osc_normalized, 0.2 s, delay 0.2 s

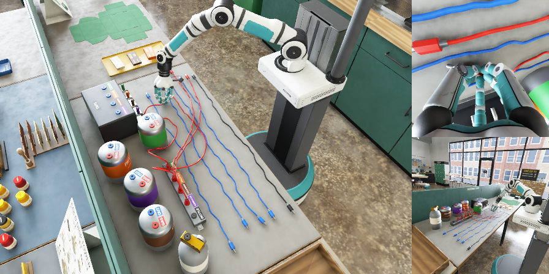R 611 -333 28, 24 25 -94, 84 43 33, 12, tips 0 -13 147, 14 -4 147, 9 12 148, -9 11 148, -19 -5 147. Base. Camera 1008 910 1285, -30 -56 -78, -88 47 0

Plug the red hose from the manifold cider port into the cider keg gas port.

[-0.002, -0.001, 0.000, 0.000, 0.000, 0.000, 1.00, 0.000, 0.016, -0.011, -0.023, 0.005, -0.015, -0.012, -0.016, -0.017, 0.016, -0.021, -0.017, 0.018, 0.004, -0.012, 0.000, 0.000, 0.000]
